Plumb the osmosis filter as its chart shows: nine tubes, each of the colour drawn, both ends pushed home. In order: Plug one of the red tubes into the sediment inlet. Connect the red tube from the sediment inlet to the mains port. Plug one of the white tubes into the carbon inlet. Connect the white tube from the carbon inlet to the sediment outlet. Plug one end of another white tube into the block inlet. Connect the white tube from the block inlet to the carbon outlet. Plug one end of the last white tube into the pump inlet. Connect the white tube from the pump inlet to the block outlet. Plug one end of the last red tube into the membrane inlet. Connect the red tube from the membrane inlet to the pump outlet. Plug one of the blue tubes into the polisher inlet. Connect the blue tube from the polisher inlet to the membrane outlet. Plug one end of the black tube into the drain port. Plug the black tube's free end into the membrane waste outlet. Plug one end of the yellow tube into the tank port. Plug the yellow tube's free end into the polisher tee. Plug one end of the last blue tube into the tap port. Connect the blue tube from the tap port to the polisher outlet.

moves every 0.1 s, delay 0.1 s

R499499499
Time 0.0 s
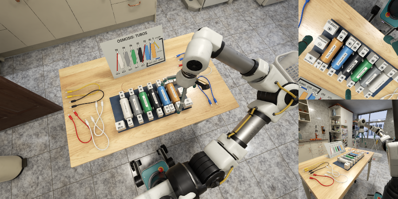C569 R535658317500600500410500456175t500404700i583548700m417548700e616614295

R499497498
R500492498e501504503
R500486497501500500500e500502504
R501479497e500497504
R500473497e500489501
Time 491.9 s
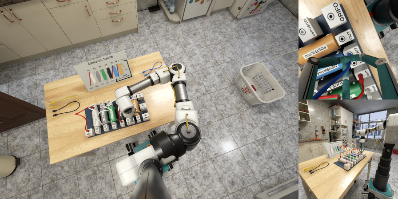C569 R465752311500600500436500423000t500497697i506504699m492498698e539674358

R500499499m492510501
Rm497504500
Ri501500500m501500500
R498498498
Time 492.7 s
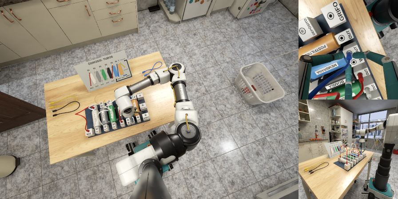C569 R464751310500600500436500423023t500482700i515509699m484510699e538674358

hold
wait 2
R499501499t500503500i498499500m502499500
Rt500505500i496498500m504498500
Rt500505500
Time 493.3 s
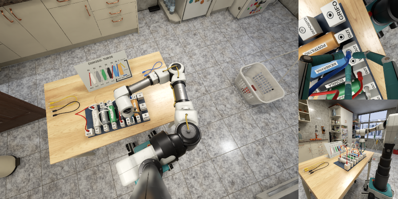C569 R464750310500600500436500423022t500483700i515509699m484509699e538674358

Rt500505500i496498500m504498500
R500499498t500505500i496498500m504498500
Rt500505500i496498500m504498500
Rt500505500i496498500m504497500
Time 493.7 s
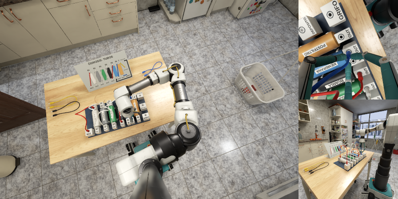C569 R464751310500600500436500423010t500490700i510506699m489506699e538674358

Rt500505500i496498500m504497500
Rt500506500i496498500m505497500
Rt500507499i496497500
Rt500503499i496497500m502498499
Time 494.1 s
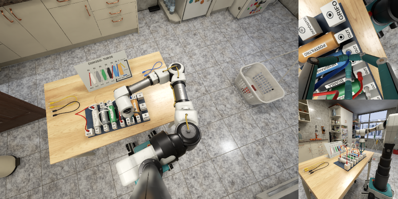C569 R464751310500600500436500423004t500493701i506504700m491506700e538674358

Ri495496500
Ri498498499
Rt500524490i475485487m527484487
Rt500542477i454473467m549472467
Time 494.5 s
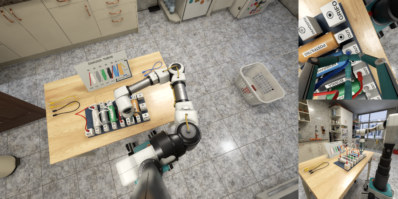C569 R464751310500600500436500423003t500493701i505504700m491505701e538674358

Rt500555464i439465447m564463447
hold
Rm562463448
Ri441466449
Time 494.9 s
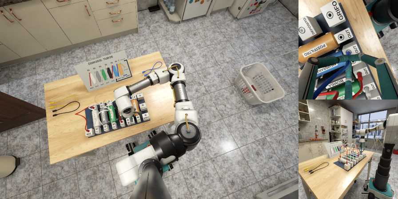C569 R464751310500600500436500423000t500495699i504502699m492506699e538674358

Rt500553466m562463449
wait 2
R499499499t500548472i447469458m556466458
R498499499t500541477i454473467m549470467
R498500499t500534483i462478476m541475476e499496500
R498502499t500527488i471483483m532480483
R499503499t500519493i480488490m523486490
R499504499t500514495i486492494m517489493
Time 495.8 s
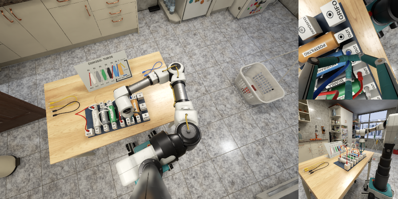C569 R463751310500600500436500423001t500495700i504503699m492506700e537673358

Rt500512496i489493495m514491495
Rt500511497i490494496m513492496
Rt500509497i492495496m511492496
Ri493496497m510493496
Rt500508497m510493497
Ri494496498m509493497
R500505499t500512496i488493495m514490495
R500508499t500519492i480489490m522486490
R500510499t500522490i475486487m527483487
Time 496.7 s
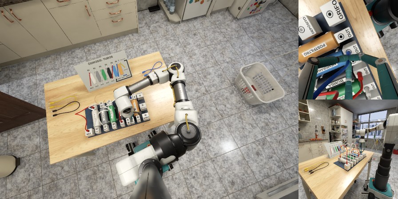C569 R463751310500600500436500423002t500494700i505503700m491507700e537673358

R500513499t500522491
R500513499
Rt500519493i480488490m523485490
Rt500513496i487492494m516489494
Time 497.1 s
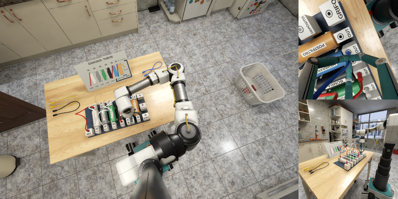C569 R463752311499600500436500423001t500495699i504503699m492507699e537674358

Rt500509498i491494497m512491497
hold
hold
R501514500t500509497m512491496
R501517500
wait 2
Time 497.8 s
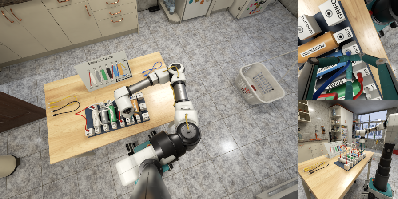C569 R462753311499600500436500423002t500496699i505504699m491508699e537674359

R501516500500501498500
hold
hold
hold
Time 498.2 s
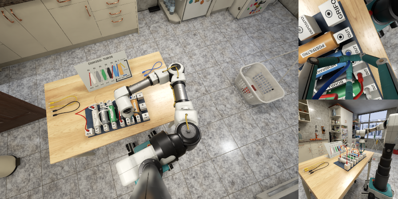C569 R462753311499600500436500423002t500496698i505505699m492508699e537674359

R501518500
R501521500
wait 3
R501523500
R501525500
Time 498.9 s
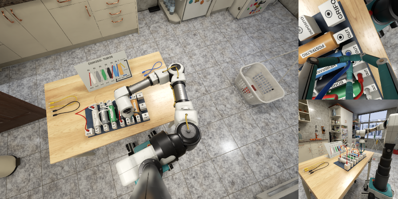C569 R462753311499600500436500423002t500496698i506505699m492509698e537675359

R501526500
hold
hold
hold
